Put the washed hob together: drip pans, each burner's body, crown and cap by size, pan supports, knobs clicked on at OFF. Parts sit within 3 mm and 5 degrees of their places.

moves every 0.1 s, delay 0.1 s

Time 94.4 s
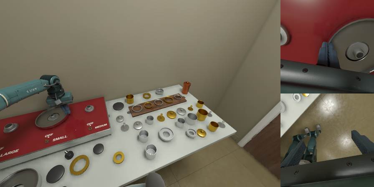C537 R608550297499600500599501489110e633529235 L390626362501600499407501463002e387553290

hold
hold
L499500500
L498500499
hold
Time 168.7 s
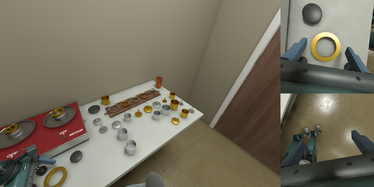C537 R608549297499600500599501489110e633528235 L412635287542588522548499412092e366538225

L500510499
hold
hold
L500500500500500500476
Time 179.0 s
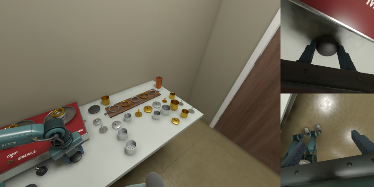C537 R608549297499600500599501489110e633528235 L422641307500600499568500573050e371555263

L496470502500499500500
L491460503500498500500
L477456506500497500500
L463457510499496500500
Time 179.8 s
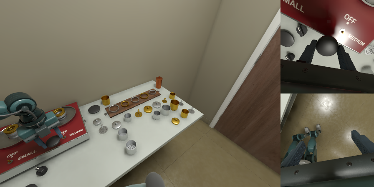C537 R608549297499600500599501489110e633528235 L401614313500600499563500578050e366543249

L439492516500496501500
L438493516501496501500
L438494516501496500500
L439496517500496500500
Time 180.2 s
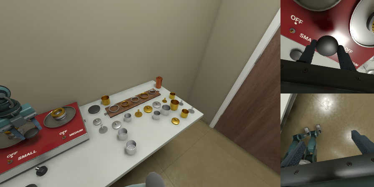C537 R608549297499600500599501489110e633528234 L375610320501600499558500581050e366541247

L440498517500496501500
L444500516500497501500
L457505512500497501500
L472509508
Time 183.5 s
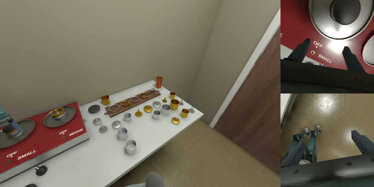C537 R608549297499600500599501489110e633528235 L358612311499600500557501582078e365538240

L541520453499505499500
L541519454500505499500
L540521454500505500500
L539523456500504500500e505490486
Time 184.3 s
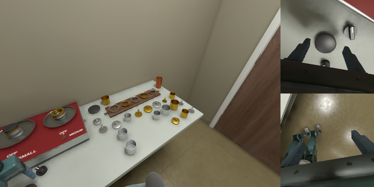C537 R608549297499600500599501489110e632528235 L390630275499600499568501574078e368527223

hold
hold
hold
hold
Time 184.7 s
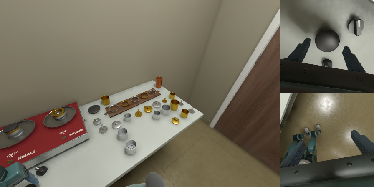C537 R608549297499600500599501489110e633528235 L392633273499600499568501573078e368527224

hold
L499501501
hold
hold
hold
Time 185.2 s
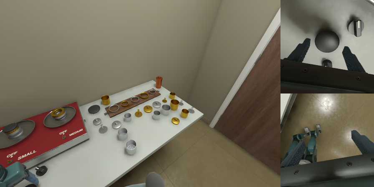C537 R608549297499600500599501489110e633528235 L391633273499600499568501573078e368527224

L500507500
L500515500
L500517500
L500514500
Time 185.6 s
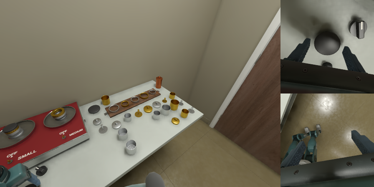C537 R608549297499600500599501489110e633528235 L391637273499600499568501573078e367529226

L500508500
hold
hold
L500500499500500500476
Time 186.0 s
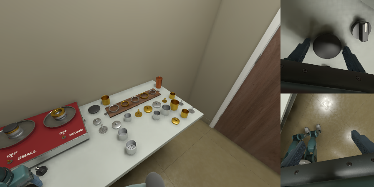C537 R608549297499600500599501489110e633528235 L391640273499600499568501573078e367531229

hold
L500500500
hold
hold
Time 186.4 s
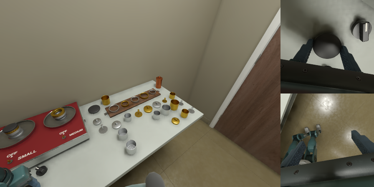C537 R608549297499600500599501489110e633528235 L391640273499600499568501573064e367531229

hold
L500492500
L500483502
L499472508500499500500
L498464517500498500500
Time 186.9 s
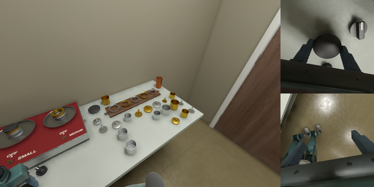C537 R608549297499600500599501489110e633528235 L391633274499600499568501574064e368528225

L497463533500497499500
L495467547500496500500
L494474556500496500500
L494479558500496500500
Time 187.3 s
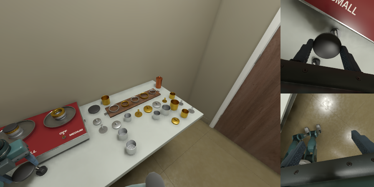C537 R608549297499600500599501489110e633528235 L389619292500600499564501577064e366531230

L494482559500496500500
L494484561501496500500
L493486561501496500500
L493487561501496501500
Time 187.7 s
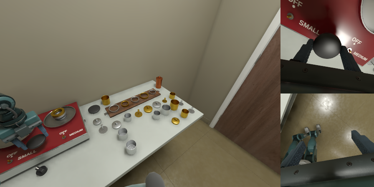C537 R608549297499600500599501489110e633528235 L387613315501600499560500580064e366539243

L493488561500496501500e512521550
L493490561500496501500e517516551
L493493560501496501500e522513553
L494498556501497501500e525510548
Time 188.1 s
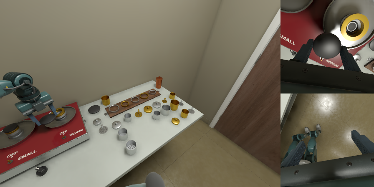C537 R608549297499600500599501489110e633528234 L384609341501600499555500584064e371549265

L495505542501498501500
L496510525501498501500
L497508511
L498503503
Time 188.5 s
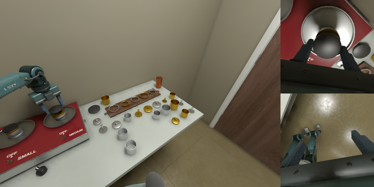C537 R608549297499600500599501489110e633528234 L383611356501600499552500586064e380553282

hold
hold
L500504500
L500509500
L500510500
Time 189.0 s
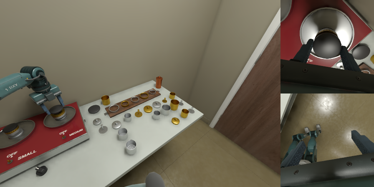C537 R608549297499600500599501489110e633528235 L382612356501600500552500586064e381553282

L500507500
L500503500
L500501500
hold
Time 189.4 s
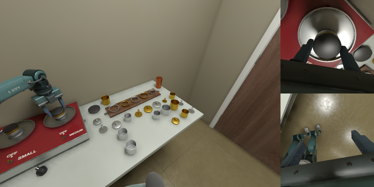C537 R608549297499600500599501489110e633528235 L382615357500600500552500585064e381554282

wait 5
L500500500500500500510
L500500500500500500509
hold
hold
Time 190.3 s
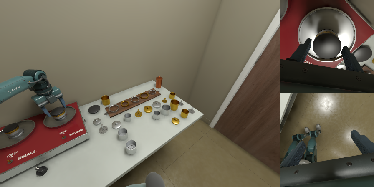C537 R608549297499600500599501489110e633528235 L382615357500600500552500585073e381554282

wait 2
L500491499
L502480500500502500518
L513472505503510500500
L526471511506520499500
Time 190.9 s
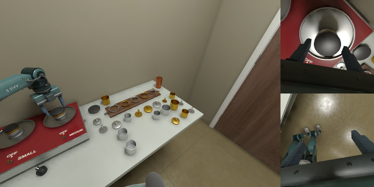C537 R608549297499600500599501489110e633528235 L383611356500600500553500585078e380553282

L539479520508528499500
L548492529508531500500
L549506537509533502500
L544517542510533503500
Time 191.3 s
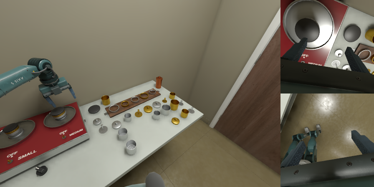C537 R608549297499600500599501489110e633528235 L401603367503599511583491554091e386552289

L537530540511532503500
L531539536511532504500
L522548527511532506500
L514552518511529506500
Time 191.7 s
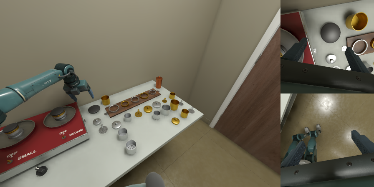C537 R608549297499600500599501489110e633528235 L414614381506597523599491514091e395557296

L506544509509522505500
L501530504506515504500
L499515501503507502500
hold
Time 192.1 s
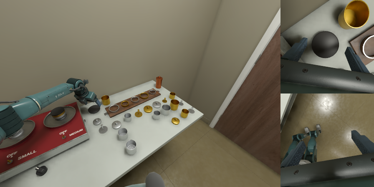C537 R608549297499600500599501489110e633528235 L418632387508594532597499478091e399565297

L500500500500500500500
hold
L500502500
L500508500
L500515499
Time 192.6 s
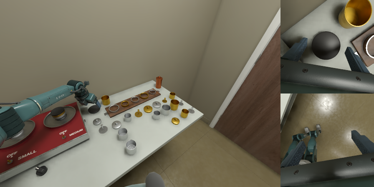C537 R608549297499600500599501489110e633528235 L418633387508594533597499477091e400566297

L500517499
L499514500
L500508500
L500503500
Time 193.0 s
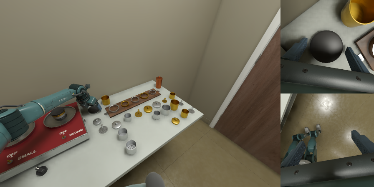C537 R608549297499600500599501489110e633528235 L418640387508594533597499477091e402568297

L500500500
L500500500500500500476
hold
L500500500
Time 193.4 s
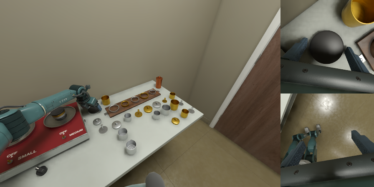C537 R608549297499600500599501489110e633528235 L418640387508594533597499477081e402568297

hold
hold
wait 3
L500492500
L500483500
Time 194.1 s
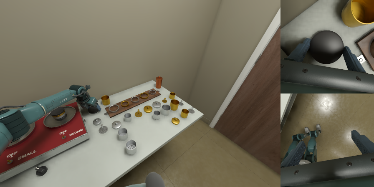C537 R608549297499600500599501489110e633528235 L418640386508594532597499477078e402568297

L498469499500499500500
L495458496500498500500
L488450490500497500500
L480448482500496500500
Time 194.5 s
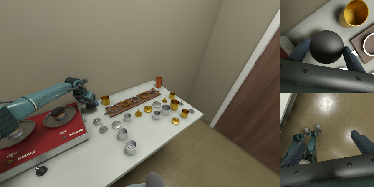C537 R608549297499600500599501489110e633528234 L416623384507594533598500480078e394561294

L470454473500496500500
L463464466500496499500
L458475461500496499500
L456483459500496500500
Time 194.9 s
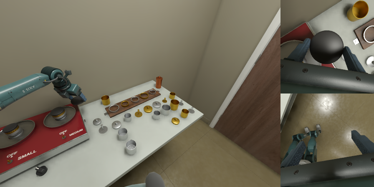C537 R608549297499600500599501489110e633528235 L401607371505594534599499486078e379554280

L454489458500496500500
L453492457500496500500
L453493457499496500500
L454493457499496500500
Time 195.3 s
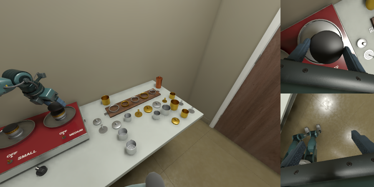C537 R608549297499600500599501489110e633528235 L384603355503594534600500491078e371549265

L455495459500496500500
L457498460500497500500
L466501469500497500500
L477503479
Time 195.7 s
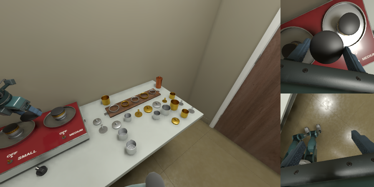C537 R608549297499600500599501489110e633528235 L365602338502594534600500496078e366541247

L489503489
hold
L500500500
hold
hold
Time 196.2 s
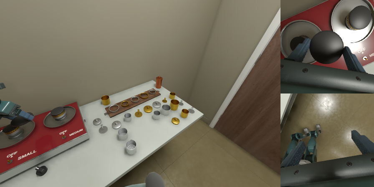C537 R608549297499600500599501489110e633528235 L361603334501594534600500497078e366538242

B499502500
B496507500
L500499500 B492513500
B488518500
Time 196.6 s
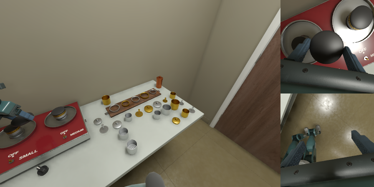C537 R608549297499600500599501489110e632528234 L361603334501594534600500497078e365538241

B485522500
B483526500
B480529499
B478532499
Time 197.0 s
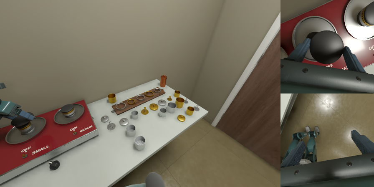C537 R608549297499600500599501489110e632528234 L361603334501594534600500497078e365538241

B477535500
B476537500
B476537500
B476537500
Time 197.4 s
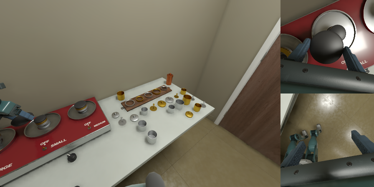C537 R608549297499600500599501489110e635528236 L361603334501594534600500497078e368538243

B476537500
B476535499
B478533499
B480530500
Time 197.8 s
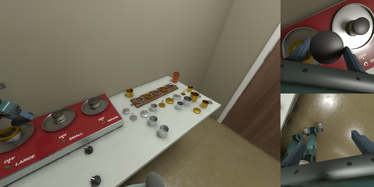C537 R608549297499600500599501489110e633528235 L361603334501594534600500497078e366538242

B482527500
B485523500
B488519500
B491514500
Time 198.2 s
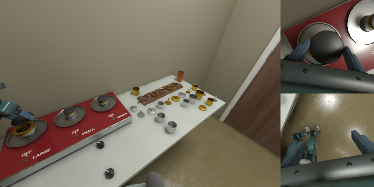C537 R608549297499600501599501489110e633528235 L361603334501594534600500497078e366538242

B494509500
hold
hold
hold
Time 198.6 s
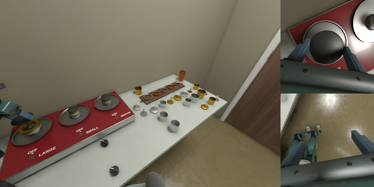C537 R608549297499600500599501489110e633528235 L361603334501594534600500497078e366538242

hold
hold
L499514498
L499526496500499500500
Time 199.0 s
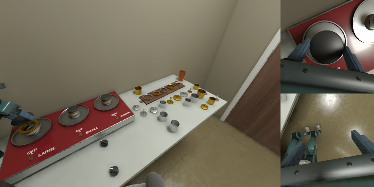C537 R608549297499600500599501489110e633528235 L361603334501594534600500497078e366538242

L500521497
hold
hold
L500499499
hold
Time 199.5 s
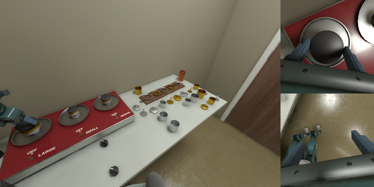C537 R608549297499600500599501489110e633528235 L361610333501594534600500498078e366539242

L500504500
L500507500
L500509500
L500507500
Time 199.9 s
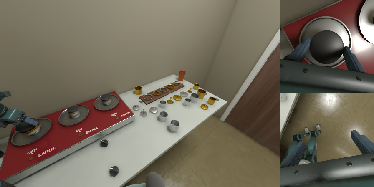C537 R608549297499600500599501489110e633528235 L361613333501594534600500498078e366539243

hold
hold
hold
L500500500500500500510
L500500500500500500508
